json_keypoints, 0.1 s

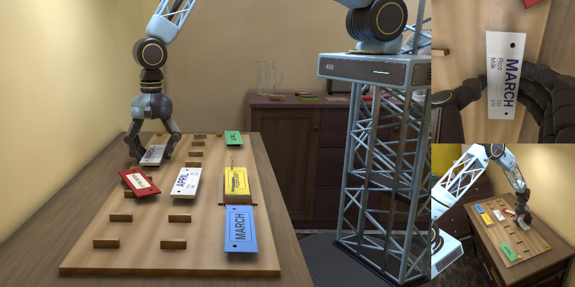R 755 -105 43, 0 -1 -100, 91 -42 1, 50, tips 0 -37 176, 30 36 178, 0 36 178, -30 36 178. Base. Camera 1015 879 367, -40 -87 -28, -91 42 0
{"arm": {"points": [754.6, -104.5, 163.5, 723.5, -90.6, 43.2, 786.7, -120.2, 43.7], "thumb": [0.0, -37.5, 175.6], "index": [30.3, 35.6, 178.1], "middle": [0.0, 35.7, 177.9], "ring": [-30.3, 35.8, 178.0]}, "base": [0.0, 0.0, 0.000]}

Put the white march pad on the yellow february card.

{"arm": {"points": [754.6, -104.5, 163.5, 730.2, -93.8, 43.4, 779.9, -117.0, 43.7], "thumb": [0.0, -29.7, 173.7], "index": [30.3, 30.8, 177.2], "middle": [0.0, 30.9, 177.1], "ring": [-30.3, 31.0, 177.1]}}
